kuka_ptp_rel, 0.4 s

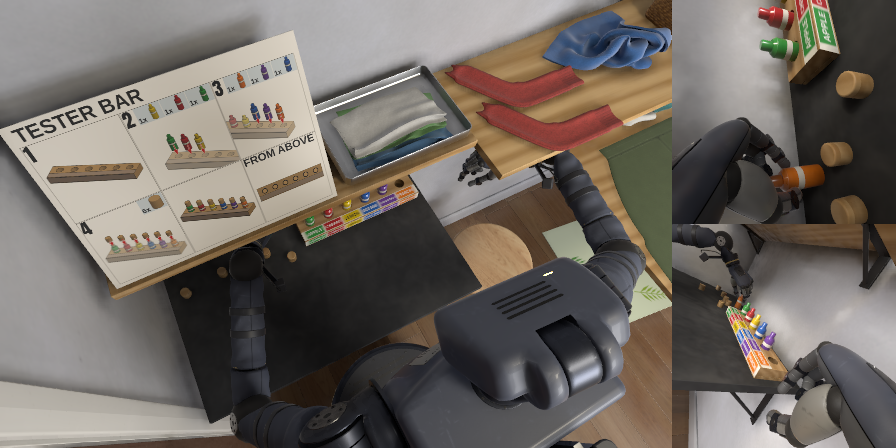R joints 1 52 6 81 118 -74 -73, 469 -386 73, 16 50 -85, 52 69 50, 10, tips 15 29 124, 15 65 125, 6 43 74, -10 40 66, -21 39 60. L joints 21 26 -21 102 29 -61 -46, 610 205 50, 52 30 -80, -50 87 0, 12, tips 15 -27 124, 16 -65 126, 6 -44 74, -10 -40 66, -22 -39 60. Torso joints 672. Base. Camera 98 219 1085, 38 -20 -90, -47 -88 0

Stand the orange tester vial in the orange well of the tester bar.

L: GRIP(0.0)
L: SET_thumb({thumb_x 0.9, thumb_y -11.2, thumb_z -1.9})
L: SET_index({index_x 1.0, index_y 6.6, index_z -1.8})
L: SET_middle({middle_x 0.1, middle_y 0.0, middle_z -2.5})
L: SET_ring({ring_x 0.0, ring_y 0.1, ring_z -3.2})
L: SET_little({little_x 0.5, little_y -0.2, little_z -3.0})
